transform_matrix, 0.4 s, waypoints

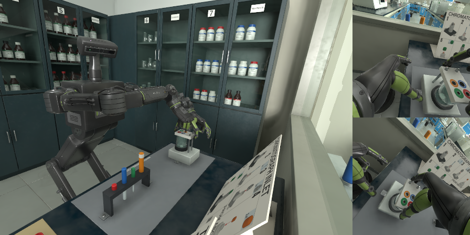R 542 93 992, 0 3 -100, 99 -12 0, 96, tips 15 -12 123, 23 105 124, 6 106 125, -10 41 60, -22 41 54. L 573 204 955, 16 -70 -70, -97 -23 0, 96, tips 15 12 123, 24 -106 124, 6 -106 125, -10 -40 66, -21 -39 60. Base. Camera 833 -660 1310, -40 87 -29, 90 44 7
right matrix: 0.117 0.993 0.001 0.542 0.993 -0.117 0.034 0.093 0.033 -0.003 -0.999 0.992; gripper: 0.096; thumb: 0.015 -0.012 0.123; index: 0.023 0.105 0.124; middle: 0.006 0.106 0.125; ring: -0.010 0.041 0.060; little: -0.022 0.041 0.054
left matrix: 0.163 -0.973 0.161 0.573 -0.680 -0.229 -0.697 0.204 0.715 0.004 -0.699 0.955; gripper: 0.096; thumb: 0.015 0.012 0.123; index: 0.024 -0.106 0.124; middle: 0.006 -0.106 0.125; ring: -0.010 -0.040 0.066; little: -0.021 -0.039 0.060
base: 0.000 0.000 0.000

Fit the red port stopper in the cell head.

right matrix: 0.117 0.993 0.001 0.541 0.993 -0.117 0.033 0.093 0.033 -0.003 -0.999 0.998; middle: 0.006 0.105 0.125; ring: -0.010 0.040 0.066; little: -0.021 0.039 0.059
left matrix: 0.162 -0.974 0.161 0.573 -0.680 -0.229 -0.696 0.204 0.715 0.004 -0.699 0.955; thumb: 0.015 0.013 0.123; index: 0.024 -0.107 0.124; middle: 0.006 -0.107 0.126
